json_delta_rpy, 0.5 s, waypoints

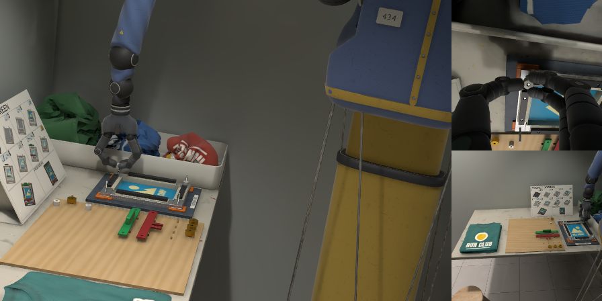R 93 -820 54, -3 7 -100, -36 93 7, 5, tips 0 -16 159, 15 11 160, -15 12 160. Camera 2032 233 803, -90 -33 -28, -38 91 15

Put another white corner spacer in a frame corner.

{"arm": {"position": {"x": 0.1, "y": 0.6, "z": -13.3}, "rotation": {"roll": -0.1, "pitch": 0.0, "yaw": 0.0}, "grip": 0.00, "thumb": {"thumb_x": 0.0, "thumb_y": 2.6, "thumb_z": -1.1}, "index": {"index_x": 0.0, "index_y": -1.4, "index_z": -1.1}, "middle": {"middle_x": 0.0, "middle_y": -2.6, "middle_z": -1.1}}}
